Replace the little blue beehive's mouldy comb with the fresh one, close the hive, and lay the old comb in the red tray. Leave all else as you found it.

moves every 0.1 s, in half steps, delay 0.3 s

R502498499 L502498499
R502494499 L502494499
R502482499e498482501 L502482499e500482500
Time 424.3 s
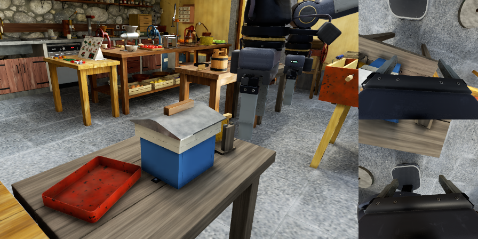C521 R583551434500600500544500590110e655467421 L532540353500600500456500410110e580467293

R502464499e498464501 L502464499e500464500
R502450499e500452500 L502448499e500452500
R502442499e502454499 L502442499e502454499
R502446499e502456499 L502446499e500456500
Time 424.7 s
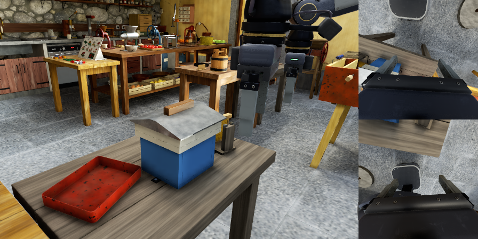C521 R583549434500600500544500590110e656466421 L532537353500600500456500410110e580466293

R502454499e500456500 L502454499e500456500
R502458499e498456501 L502458499e500456500
R502460499e498456501 L502462499e498456501
R502472499e494460502 L502474499e498460501
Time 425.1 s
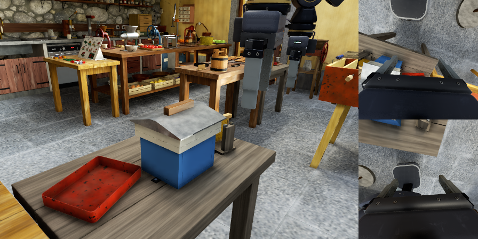C521 R583538434500600500544500590110e656456421 L532526353500600500456500410110e581456293

hold
hold
hold
hold
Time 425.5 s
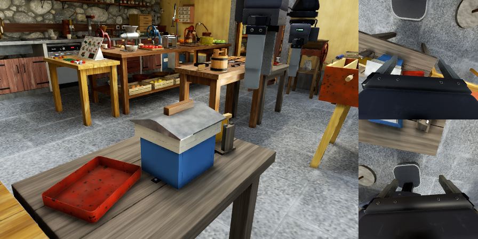C521 R583531434500600500544500590110e656448421 L532520353500600500456500410110e580447293

L503496498
B502500501
B511499503
B526498506
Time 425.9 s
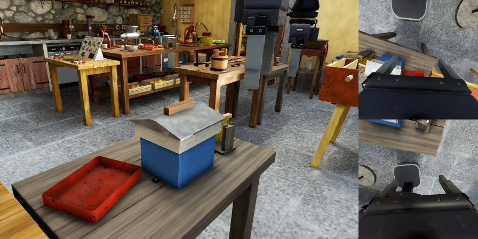C521 R583531434500600500544500590110e655447421 L532520353500600500456500410110e580447293

B541498510
B553497514
B560497516
B563497516
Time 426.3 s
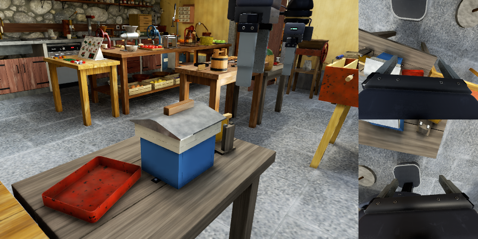C521 R577531436500600500543500590110e651447424 L527520354500600500457500410110e577446295

B560497515
B555497514
R505498497 B544497512
B531498508
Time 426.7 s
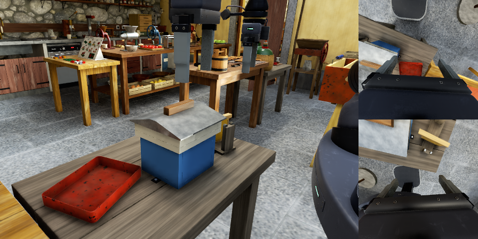C521 R550532446500600500539500592110e627447435 L504520361500600500461500408110e558447303

B516499504
hold
hold
hold
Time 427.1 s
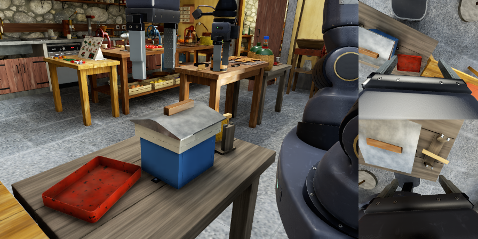C521 R532532451500600500536500593110e607447444 L489520365500600500464500407110e543446309

hold
hold
hold
hold
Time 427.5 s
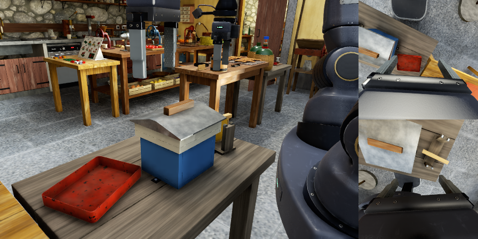C521 R533531450500600500536500593110e606447444 L489520365500600500464500407110e542446309

R497500495500494500460 L497502499500508500460
R489504492500486500460 L488508499500516500460
R479506486500476500460 L480516501500526500460
R473508483500468500500 L474520503500534500500
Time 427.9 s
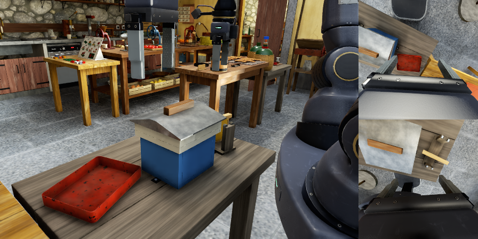C521 R532531451500600500536500593110e606447444 L489520365500600500463500407110e542446310

R469510480500464500500 L471522502500538500500
R469510480501464502460 L472522499501538502460
R471508479501462502460 L472522499501538502460
R471508479500462500470 L471522502500538500460
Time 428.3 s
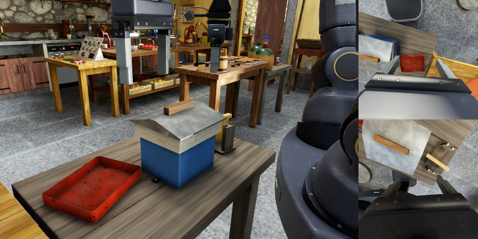C521 R527533448501600500518500598091e601447445 L484524366500600500446500416090e539447312

R469508480500462500500 L471522502500538500460
R467510481500462500500 L471524502500538500500
R469510480500464500500 L471522502501538502500
R469510480500464500500 L471522502500538500500
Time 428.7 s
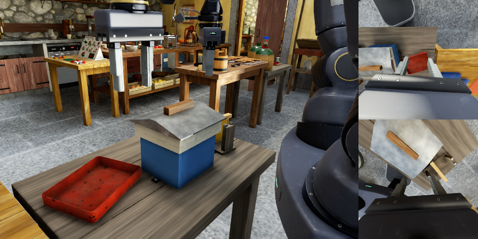C521 R521535444501600500491500600056e595448446 L478528366500600500425500434043e534449314

R469512480501464502500 L471522502500538500500
R469514480499462503500 L471522502500538500500
R471516479498462501500 L473522501501538502500
R470518482500464500500 L471522502501538502500
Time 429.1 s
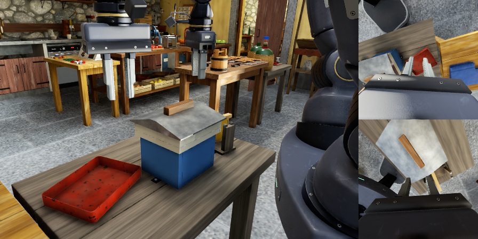C521 R514538440501600500466500594040e587450447 L471533367500600500410500457025e528452316

R470520482500464500500 L472522503500538500500
R469526480500464500500 L471522502500538500500
R473534483501466502500 L473522501500538500500
R478540485501472502500 L473522501501538502500
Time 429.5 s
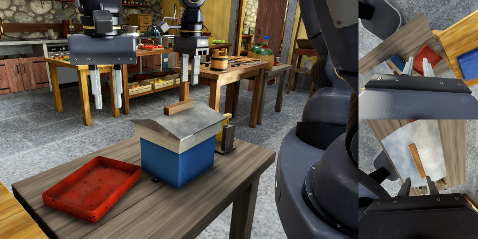C521 R507541437500600500442500582040e580452448 L465538367500600500401500483025e523455318

R488536490500482500500 L471520502501538502500
R495530496 L471522502500540500500
L471522502500540500500
R503504501 L473522501500538500500
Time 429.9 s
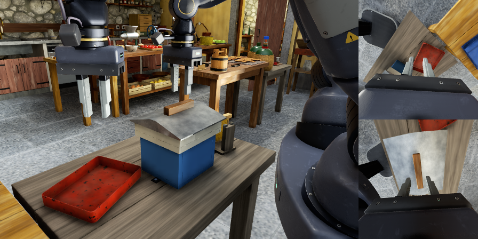C521 R501549433500600500425500567040e572456448 L459543368500600500401500510025e517459320

L472520503501538502500
L471522502501538502500
L471522502500538500500
L473522501500536500500
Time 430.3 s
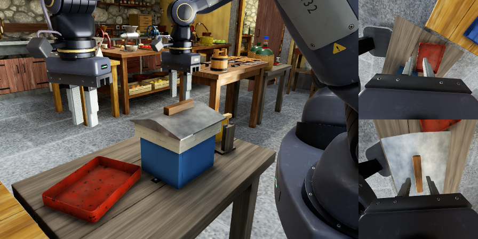C521 R501552433500600500424500565040e569457448 L453548368500600500407500538025e511464321

L480516501500528500500
L488510502501518502500
L496504500501510502500
hold
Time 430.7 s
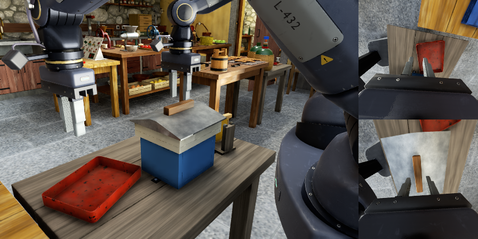C521 R501552433500600500424500566040e569457449 L447553369501600500420500560025e505469322

L502498499
hold
hold
hold
hold
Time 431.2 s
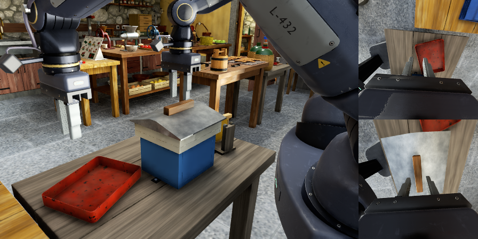C521 R501552433500600500424500566040e569457449 L445554369500600500424500565025e504471322

R504498498 L504496500
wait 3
R500508500
R500516500
R500528500499500503500
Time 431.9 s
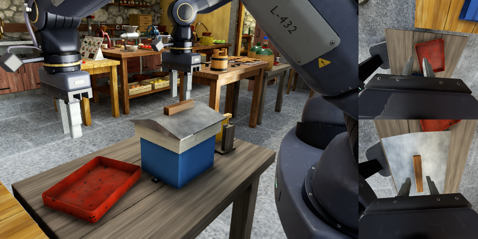C521 R501552433500600500425500566040e569457448 L446553369500600500424500565025e504471322

R502532499
R503530501
R503520501500500500460 L502498499
R502512499
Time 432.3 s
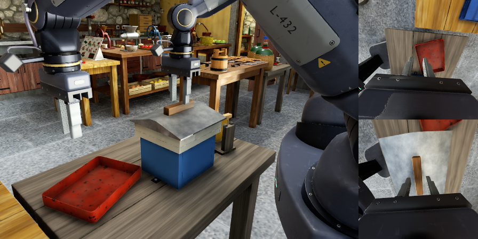C521 R501556433499600500425500566040e568458449 L446553369500600500424500565025e504471322

hold
hold
hold
hold
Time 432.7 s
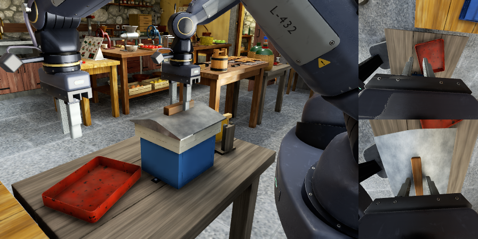C521 R501560433499600500424500566040e566459449 L446553369500600500424500565025e504471322

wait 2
R502488499
R503472501
R497450504
R493436513
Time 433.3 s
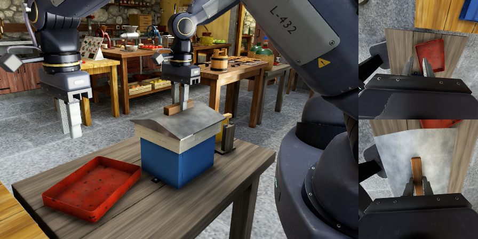C521 R501560433499600500424500566022e566459449 L445553369500600500424500565025e504471322

R480436535
R469452560
R458472579
R453488586
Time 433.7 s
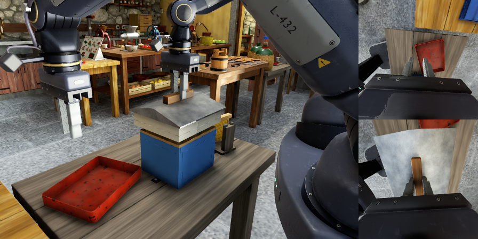C521 R500550435500600500424500565022e569457449 L446553369500600500424500565025e504471322

R450494593
R450496593
R449498595
R448502594
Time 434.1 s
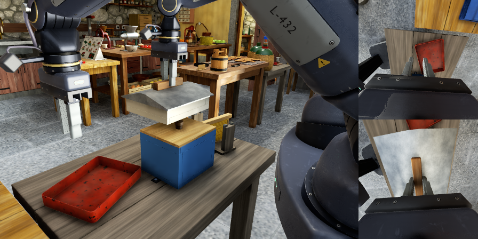C521 R491546451500600499424500565022e566461452 L445553369500600500424500565025e504471322

R453520586
R459542576
R469570557
R479588536
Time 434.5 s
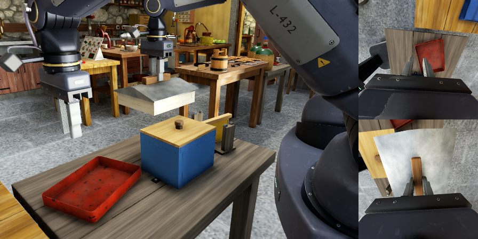C521 R480547471500600499424500565022e557470457 L445553369500600500424500565025e504471322

R491598516
R498598505
R502600499
R503590496
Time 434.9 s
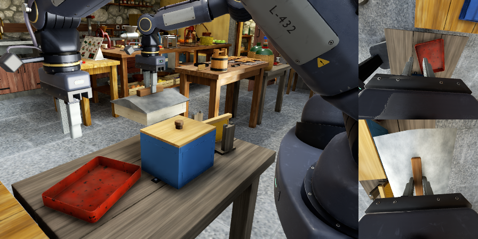C521 R474563482500600499424500565022e548483462 L445553369500600500424500565025e504470322

R503576496
R504554498
R502532499
R503520496
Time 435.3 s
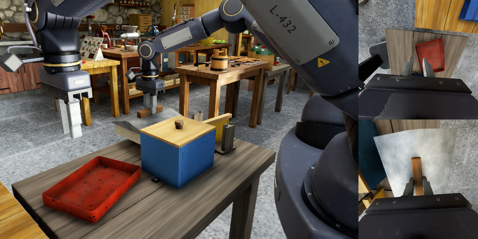C521 R473583482499600500424500566022e544492464 L446553369500600500424500565025e504470322

R501508497
hold
R502496499
hold
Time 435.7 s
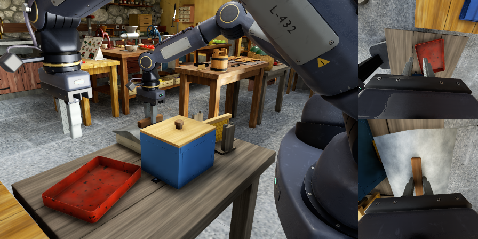C521 R473591482499600500424500566022e542497465 L446553369500600500424500565025e504470322

R502498499500500500520
hold
hold
hold
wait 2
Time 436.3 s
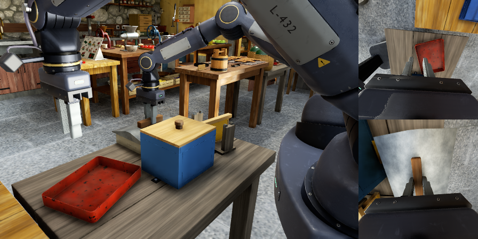C521 R473591482499600500424500566028e542497465 L446553369500600500424500565025e504470322

hold
R502488499
R504472498
R504442498
R506420494
R509406484
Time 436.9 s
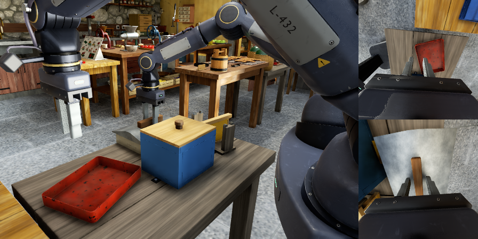C521 R473590482499600500425500566042e542497465 L446553369500600500424500565025e504471322

R518402470
R529412448
R542434430
R550460416
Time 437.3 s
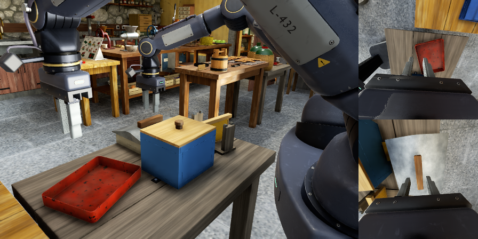C521 R474576481499600500425500566042e546488463 L446553369500600500424500565025e504471322

R555480407e537448480
R556494402
R555498404
R555498404
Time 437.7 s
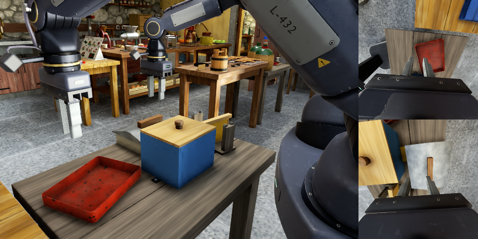C521 R481562468499600500424499566042e555474459 L446553369500600500424500565025e504471322

R555502404
R549508414
R542516430501500497500
R528522455
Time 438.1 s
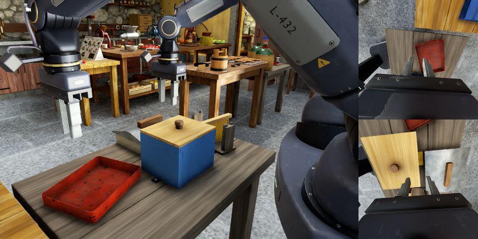C521 R493561448499600500425499566042e562464454 L446553369500600500424500565025e504471322

R512522480
R504514495
hold
hold
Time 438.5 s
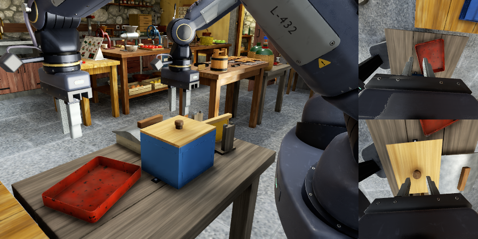C521 R501564433500600501425500566042e563460449 L446553369500600500424500565025e504471322

hold
R501508502498500501500
R501518502
R501528502
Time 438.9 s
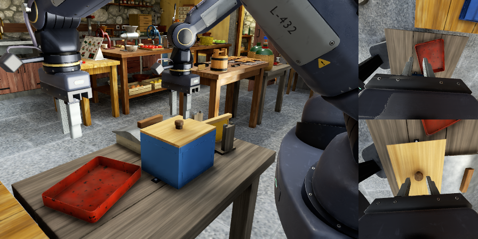C521 R501566433500600500425500566042e562461449 L446553369500600500424500565025e504471322

R503532501
R503528501
R502520499501500502460
R502512499501498502460
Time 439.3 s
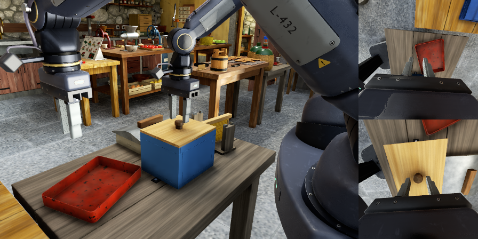C521 R501571433500600500425500566042e561462449 L446553369500600500424500565025e504471322

R502506499500498500460
hold
R502498499500502500462
hold
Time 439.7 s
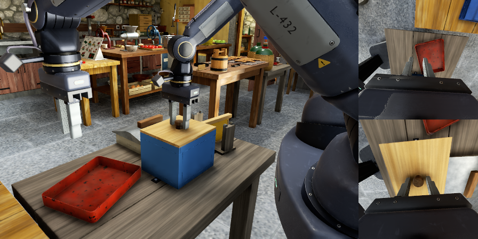C521 R501575433500600500424500565042e558464449 L446553369500600500424500565025e504471322

hold
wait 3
R500484500
R500470496
R498452479
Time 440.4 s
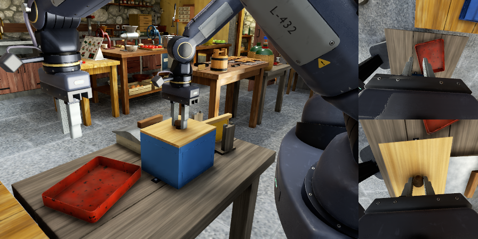C521 R501575433500600500425500566027e558464449 L445553369500600500424500565025e504471322

R495444457
R487456430
R481476406
R477492390
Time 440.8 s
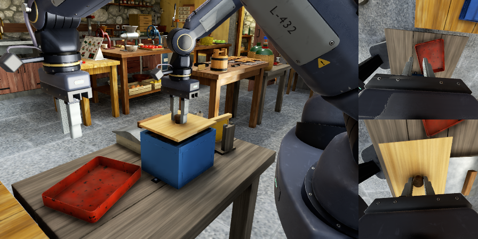C521 R500568431500600500425500566027e560462449 L446553369500600500424500565025e504471322

R478496387
R480498386
R480500391
R479508389
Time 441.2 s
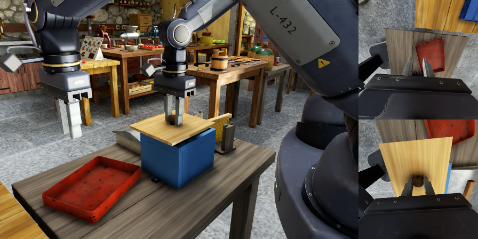C521 R496564412500600500425500566027e557461441 L445553369500600500424500565025e504471322

R481520397498498501500
R483550414
R488578439
R495598466
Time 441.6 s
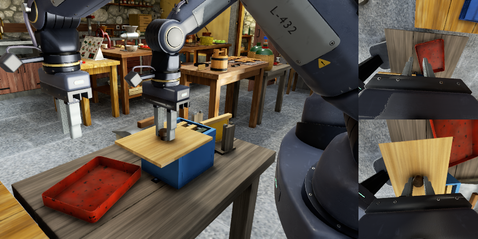C521 R492565389500600500425500566027e548464428 L445553369500600500424500565025e504471322

R499606485
R501606497
R501602502
R504586503
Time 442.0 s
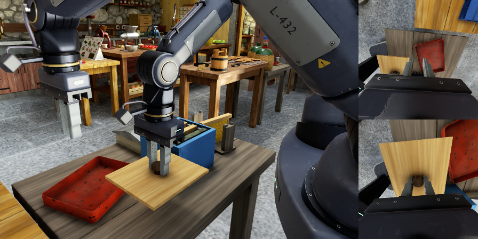C521 R489582377500600500424500565027e538474417 L445553369500600500424500565025e504471322

R504564503
R504540503
R503526501
R501512502
